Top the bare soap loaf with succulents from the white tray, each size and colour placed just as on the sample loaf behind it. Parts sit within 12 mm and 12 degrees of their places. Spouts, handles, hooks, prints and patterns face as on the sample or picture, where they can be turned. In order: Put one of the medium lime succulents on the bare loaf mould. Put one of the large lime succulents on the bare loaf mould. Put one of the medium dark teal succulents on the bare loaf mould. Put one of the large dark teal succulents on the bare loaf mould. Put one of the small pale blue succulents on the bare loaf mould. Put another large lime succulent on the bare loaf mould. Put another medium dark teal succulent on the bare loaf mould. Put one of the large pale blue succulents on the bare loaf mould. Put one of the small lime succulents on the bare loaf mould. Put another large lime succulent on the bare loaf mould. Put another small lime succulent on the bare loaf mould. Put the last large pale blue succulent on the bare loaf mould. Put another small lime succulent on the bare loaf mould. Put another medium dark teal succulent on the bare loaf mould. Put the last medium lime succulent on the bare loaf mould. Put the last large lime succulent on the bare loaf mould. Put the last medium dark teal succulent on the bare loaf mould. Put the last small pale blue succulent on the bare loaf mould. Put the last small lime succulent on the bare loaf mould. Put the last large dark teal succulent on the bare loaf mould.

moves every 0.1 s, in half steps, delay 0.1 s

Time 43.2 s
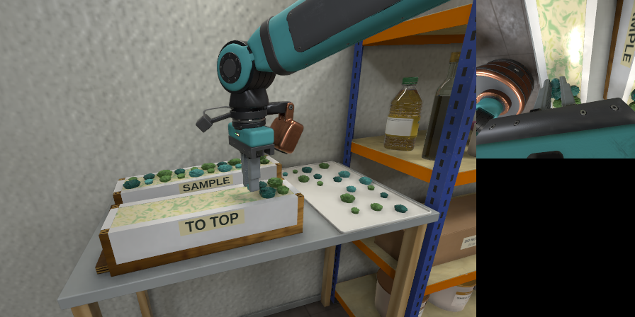C519 R504555362500600500461500592018

R503508499
R503518499
R503522499
R501520498
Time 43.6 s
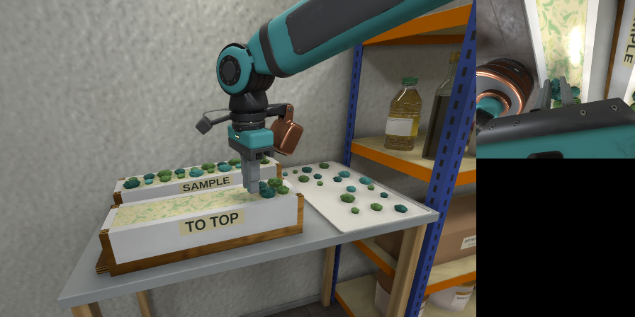C519 R504556362500600500461500592018

R503516497
R503512499500500500508
hold
R501500498
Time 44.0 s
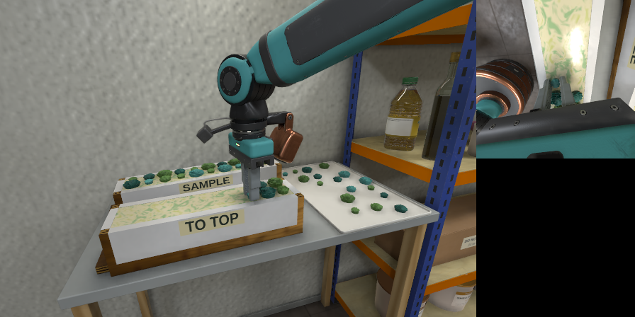C519 R504560362500600500461500592025

hold
hold
hold
R503486499
